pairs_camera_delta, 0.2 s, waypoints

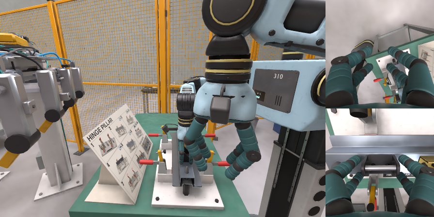R 91 187 611, 2 95 30, 5 -30 95, 66, tips 18 -41 131, 19 41 131, -19 41 131, -19 -41 131. L 93 88 254, 2 96 30, -91 -11 41, 26, tips 19 22 131, 19 -21 131, -19 -21 131, -19 21 131. Base. Camera 487, -2 -96 -29

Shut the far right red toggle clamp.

R: position x=-4 y=-32 z=-5 rotation rx=-0.1 ry=+0.0 rz=+0.0 grip=-22 thumb thumb_x=+0 thumb_y=+12 thumb_z=+0 index index_x=+0 index_y=-12 index_z=+0 middle middle_x=+0 middle_y=-12 middle_z=+0 ring ring_x=+0 ring_y=+12 ring_z=+0 | L: position x=+18 y=-8 z=+29 rotation rx=+0.2 ry=+7.1 rz=+2.1 grip=+1 thumb thumb_x=+0 thumb_y=+0 thumb_z=+0 index index_x=+0 index_y=+0 index_z=+0 middle middle_x=+0 middle_y=+0 middle_z=+0 ring ring_x=+0 ring_y=+0 ring_z=+0 | base forward=+0 left=+0 turn_left=+0.0
